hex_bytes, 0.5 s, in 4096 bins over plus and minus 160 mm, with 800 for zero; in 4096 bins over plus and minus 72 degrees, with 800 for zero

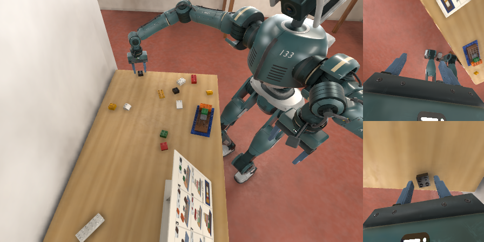R -247 781 994, -1 100 -1, -98 -1 -22, 52. L 316 511 295, -1 100 0, -54 -1 84, 82. Base. Camera 815, 1 79 61, 100 -2 0

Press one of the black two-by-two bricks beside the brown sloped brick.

7FB7FE87C800800800E30800800800800800800402800800800
